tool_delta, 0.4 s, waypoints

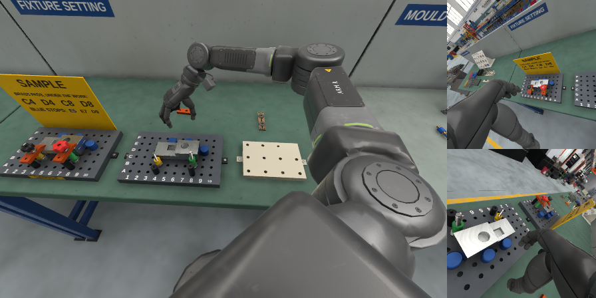R -147 439 475, 0 100 -1, -92 0 -38, 69, tips 15 5 124, 24 88 126, 6 89 125, -10 41 65, -22 39 59. L -396 117 161, 0 100 0, 62 0 -79, 96, tips 15 12 123, 21 -106 124, 4 -106 125, -13 -107 122, -28 -104 102. Base. Head -38 51. Camera 546, 1 79 62, 100 -1 0

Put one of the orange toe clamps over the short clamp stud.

R458488503500500553501i500501500m500500500r500500500l500500500 L500500500 B500500500 E500500
